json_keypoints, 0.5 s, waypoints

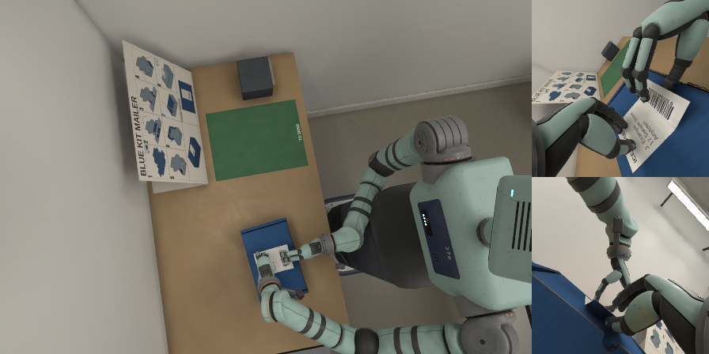R 446 -3 98, 81 6 -59, 59 -3 81, 19, tips 13 22 105, 18 53 105, 3 54 105. L 522 5 88, 11 1 -99, -11 99 0, 19, tips 13 -23 105, 18 -55 105, 4 -56 106. Base. Camera 516 -93 1209, -5 -15 -99, -98 18 2
{"right": {"points": [348.8, -10.5, 168.2, 434.2, -2.0, 82.1, 457.2, -3.3, 113.6], "thumb": [13.0, 22.1, 104.9], "index": [17.8, 53.4, 105.1], "middle": [3.2, 54.0, 104.9]}, "left": {"points": [509.2, 4.4, 207.2, 520.2, 24.8, 87.9, 524.6, -14.2, 88.1], "thumb": [12.6, -23.3, 104.7], "index": [17.7, -54.5, 105.4], "middle": [3.6, -55.6, 105.5]}, "base": [0.0, 0.0, 0.000]}

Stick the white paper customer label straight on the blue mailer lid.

{"right": {"points": [323.6, -12.5, 184.9, 407.1, -4.3, 97.1, 429.4, -4.9, 125.9], "thumb": [12.6, 24.7, 104.7], "index": [17.8, 53.5, 105.1], "middle": [3.2, 54.3, 105.0]}, "left": {"points": [509.6, 4.4, 202.4, 520.5, 25.5, 83.1, 524.9, -13.9, 83.1], "thumb": [12.9, -24.4, 104.5], "index": [18.5, -58.9, 105.4], "middle": [3.2, -55.6, 105.3]}, "base": [0.0, -0.1, 0.000]}
